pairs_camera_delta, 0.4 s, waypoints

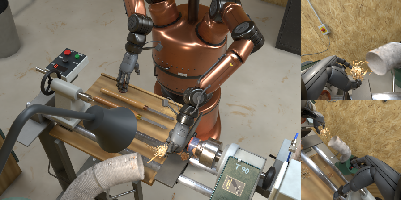R -71 -72 1405, 4 65 76, -50 67 -55, 81, tips 13 -10 103, 18 89 104, 3 90 105, -11 90 102. L 56 178 1332, -43 67 61, 7 -65 76, 23, tips 13 -16 104, 13 -67 105, 5 -37 54, -8 -36 48. Camera 1370, -4 -65 -76

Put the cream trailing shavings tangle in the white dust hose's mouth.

R: position x=-3 y=-2 z=+2 rotation rx=+0.0 ry=-0.1 rz=+0.0 | L: position x=-20 y=+19 z=+3 rotation rx=+0.6 ry=-15.9 rz=+3.5 grip=-15 thumb thumb_x=+0 thumb_y=-7 thumb_z=-1 index index_x=+1 index_y=+7 index_z=+0 middle middle_x=+0 middle_y=+0 middle_z=+0 ring ring_x=+0 ring_y=+0 ring_z=+0
